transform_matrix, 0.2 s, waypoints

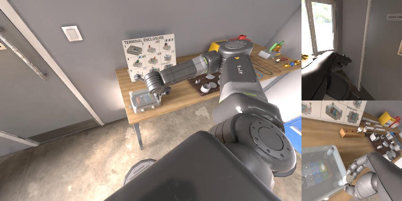R 373 -305 90, 0 0 -100, 46 -89 0, 17, tips 16 30 125, 24 62 126, 6 61 125, -10 43 56, -22 42 51. L 293 444 448, 74 -9 -66, -40 -86 -33, 96, tips 15 12 123, 21 -106 124, 4 -106 125, -13 -107 122, -28 -104 102. Base. Head -32 50. Camera 58 -40 553, 53 -34 -78, -54 -84 1
right matrix: 0.888 0.461 -0.002 0.373 0.461 -0.888 -0.001 -0.305 -0.002 0.000 -1.000 0.090; gripper: 0.017; thumb: 0.016 0.030 0.125; index: 0.024 0.062 0.126; middle: 0.006 0.061 0.125; ring: -0.010 0.043 0.056; little: -0.022 0.042 0.051
left matrix: 0.538 -0.396 0.744 0.293 -0.508 -0.857 -0.089 0.444 0.673 -0.330 -0.662 0.448; gripper: 0.096; thumb: 0.015 0.012 0.123; index: 0.021 -0.106 0.124; middle: 0.004 -0.106 0.125; ring: -0.013 -0.107 0.122; little: -0.028 -0.104 0.102
base: 0.000 0.000 0.000
head: -0.565 0.881

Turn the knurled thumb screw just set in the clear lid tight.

right matrix: 0.839 0.544 -0.001 0.374 0.544 -0.839 -0.002 -0.306 -0.002 0.001 -1.000 0.089; gripper: 0.016; thumb: 0.016 0.029 0.125; index: 0.024 0.063 0.126; middle: 0.006 0.062 0.125; ring: -0.010 0.043 0.055; little: -0.021 0.041 0.051
left matrix: 0.538 -0.397 0.744 0.294 -0.508 -0.857 -0.090 0.444 0.673 -0.329 -0.662 0.448
